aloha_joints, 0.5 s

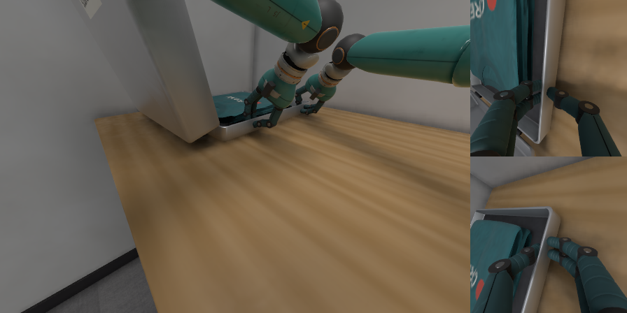R joints 79 36 -32 48 41 -48 148, 814 -252 30, 71 6 -70, -40 -78 -48, 6, tips 0 -18 145, 12 5 145, -12 5 146. L joints 112 4 -93 43 -113 81 -68, 639 -56 32, 45 33 -83, -59 -58 -56, 1, tips 0 5 143, 12 -13 146, -12 -13 146. Torso joints 422. Base. Head 0 30. Camera 192 0 179, 87 0 -50, 0 -100 0
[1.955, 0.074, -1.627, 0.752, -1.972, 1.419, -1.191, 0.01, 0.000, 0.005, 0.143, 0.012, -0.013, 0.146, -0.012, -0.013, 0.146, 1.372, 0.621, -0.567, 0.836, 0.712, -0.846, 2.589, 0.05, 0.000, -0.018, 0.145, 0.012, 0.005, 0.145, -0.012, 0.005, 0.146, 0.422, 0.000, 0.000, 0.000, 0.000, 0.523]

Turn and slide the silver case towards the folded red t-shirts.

[1.958, 0.076, -1.630, 0.764, -1.975, 1.424, -1.181, 0.00, 0.000, -0.013, 0.134, 0.012, 0.013, 0.131, -0.012, 0.013, 0.131, 1.357, 0.628, -0.560, 0.853, 0.722, -0.828, 2.580, 0.00, 0.000, 0.011, 0.129, 0.012, -0.012, 0.136, -0.012, -0.017, 0.133, 0.422, -0.004, 0.012, -0.019, 0.000, 0.523]
